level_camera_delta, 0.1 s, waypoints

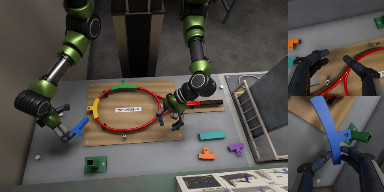R -320 721 179, 33 86 -40, 61 -51 -61, 17, tips 0 -16 145, 12 18 146, -12 18 146. L 119 683 217, -13 88 -45, -96 0 27, 34, tips 0 26 146, 12 -25 147, -12 -25 147. Base. Camera 825, 2 89 46, 100 -2 0

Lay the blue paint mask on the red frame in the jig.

R624501531512570494486t500508497i500494498m500494498 L499499499500501500501t500499500i500501500m500500500 B501500500
